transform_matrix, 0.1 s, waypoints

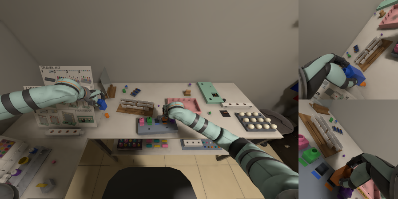R 470 -105 116, 0 0 -100, 100 8 0, 27, tips 13 17 104, 20 57 105, 5 57 105. L 456 271 252, 1 0 -100, -98 18 -1, 27, tips 13 -19 104, 20 -58 105, 6 -59 104. Base. Head 0 45. Camera 94 2 672, 68 0 -74, 0 -100 0
right matrix: -0.077 0.997 0.005 0.470 0.997 0.077 -0.001 -0.105 -0.002 0.004 -1.000 0.116; gripper: 0.027; thumb: 0.013 0.017 0.104; index: 0.020 0.057 0.105; middle: 0.005 0.057 0.105
left matrix: -0.178 -0.984 0.007 0.456 -0.984 0.178 -0.001 0.271 0.000 -0.007 -1.000 0.252; gripper: 0.027; thumb: 0.013 -0.019 0.104; index: 0.020 -0.058 0.105; middle: 0.006 -0.059 0.104
base: 0.000 0.000 0.000
head: 0.001 0.786

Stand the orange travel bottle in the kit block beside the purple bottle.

right matrix: -0.077 0.997 0.007 0.470 0.997 0.077 0.002 -0.105 0.001 0.007 -1.000 0.106; gripper: 0.012; thumb: 0.013 0.030 0.102; index: 0.019 0.051 0.103; middle: 0.005 0.050 0.103
left matrix: -0.178 -0.984 0.007 0.456 -0.984 0.178 0.000 0.270 -0.002 -0.006 -1.000 0.252; gripper: 0.013; thumb: 0.015 -0.032 0.101; index: 0.019 -0.051 0.103; middle: 0.006 -0.053 0.103
base: 0.000 0.000 -0.001
head: 0.009 0.787
